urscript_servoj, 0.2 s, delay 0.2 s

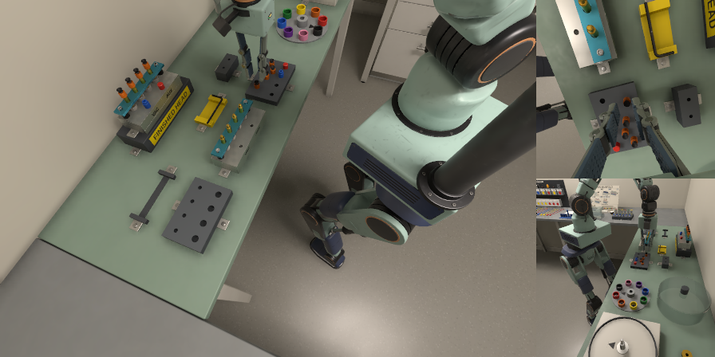R joints -67 36 -60 120 43 49 46, 418 129 938, 0 0 -100, 91 42 0, 24. Torso joints 376. Camera -26 465 1430, 35 -27 -90, -68 -73 -5
servoj([-1.1667, 0.6354, -1.0437, 2.0943, 0.7564, 0.8506, 0.8049])
rq_move(210)
set_torso([0.376])

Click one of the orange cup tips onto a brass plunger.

servoj([-1.1482, 0.6474, -1.0218, 2.0982, 0.7757, 0.8341, 0.7903])
